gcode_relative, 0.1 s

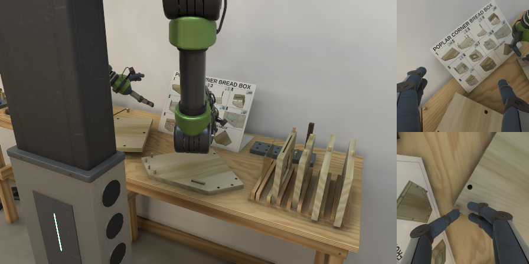R 541 -71 39, 3 0 -100, -99 14 -3, 14, tips 0 -14 143, 12 17 147, -12 17 147. L 499 206 233, 86 -33 -39, -50 -67 -54, 126, tips 0 75 145, 12 -74 147, -12 -74 147. Base. Camera -595 -559 654, 82 39 -42, 44 -90 2

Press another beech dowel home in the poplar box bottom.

T1 G91 G1 X0.6 Y0.1 Z10.0 A0.0 B0.0 C0.0 S20.0
T1 M100 (thumb) 0.0 -1.4 0.5
T2 G91 G1 X0.7 Y0.2 Z-0.4
